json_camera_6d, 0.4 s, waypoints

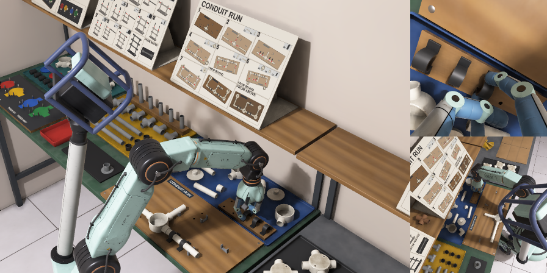R 150 265 1783, 0 81 59, -69 -43 58, 30, tips 0 27 108, 19 8 150, -19 9 150. Base. Camera 1294, 0 -81 -58
{"arm": {"position": [0.150, 0.265, 1.783], "rotation": [-0.725, 0.404, -0.557, -0.688, -0.430, 0.584], "gripper": 0.030, "thumb": [0.000, 0.027, 0.108], "index": [0.019, 0.008, 0.150], "middle": [-0.019, 0.009, 0.150]}, "base": [0.000, 0.000, 0.000]}

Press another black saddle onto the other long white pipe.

{"arm": {"position": [0.150, 0.256, 1.775], "rotation": [-0.725, 0.402, -0.559, -0.688, -0.429, 0.585], "gripper": 0.015, "thumb": [0.000, 0.027, 0.108], "index": [0.005, 0.005, 0.145], "middle": [-0.005, 0.004, 0.145]}, "base": [0.000, 0.000, 0.000]}
